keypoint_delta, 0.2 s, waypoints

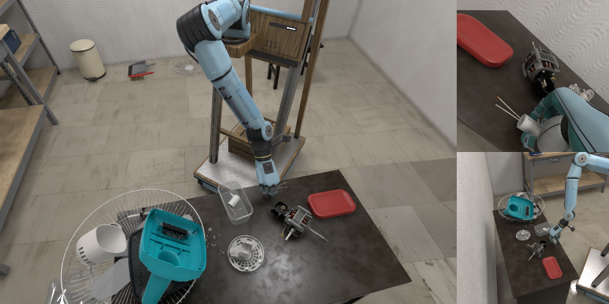R 151 825 546, 0 100 0, 29 0 -96, 9, tips 15 30 124, 15 63 125, 7 44 69, -10 40 61, -21 40 55. Camera 854, -1 74 67, 100 1 0

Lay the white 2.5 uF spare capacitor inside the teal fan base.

R501451500502500492496500510t502523492i503479492m500500497r500500498l500500499
